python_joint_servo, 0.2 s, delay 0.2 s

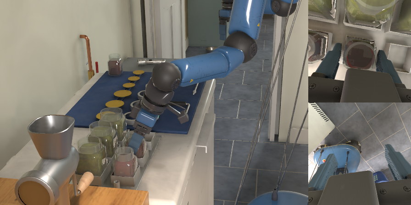R joints 18 15 88 0 -103 -18, 506 -351 85, 0 0 -100, 0 -100 0, 94. L joints 83 9 88 21 -83 -58, 216 666 59, 39 18 -91, 42 -91 0, 68. Torso joints 799. Base. Camera -558 1522 677, 58 -71 -40, -79 -62 -5
right.servo_j([0.309, 0.262, 1.538, 0.000, -1.801, -0.309])
right.gripper.move(0.094)
left.servo_j([1.451, 0.159, 1.531, 0.373, -1.456, -1.013])
left.gripper.move(0.068)
torso.move(0.799)
base.move(0.000, 0.000, 0.000)

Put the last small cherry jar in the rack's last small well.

right.servo_j([0.309, 0.263, 1.537, 0.000, -1.800, -0.309])
left.servo_j([1.469, 0.116, 1.716, 0.367, -1.578, -0.986])
left.gripper.move(0.064)
